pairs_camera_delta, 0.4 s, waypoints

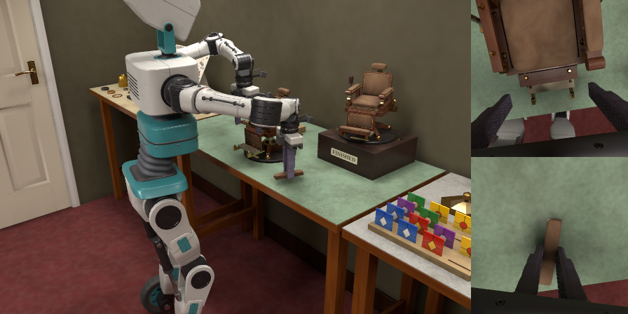R 196 60 1652, 3 92 40, 31 37 -88, 21. L 50 -127 1802, 9 90 43, 58 30 -76, 128. Base. Camera 753, -4 -92 -40

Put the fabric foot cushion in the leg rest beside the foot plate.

R: position x=-59 y=-68 z=+37 rotation rx=+1.7 ry=+21.4 rz=+8.8 grip=-21 | L: position x=-1 y=-88 z=+31 rotation rx=+0.9 ry=+11.5 rz=+6.2 grip=-38 | base forward=+0 left=+0 turn_left=+0.0
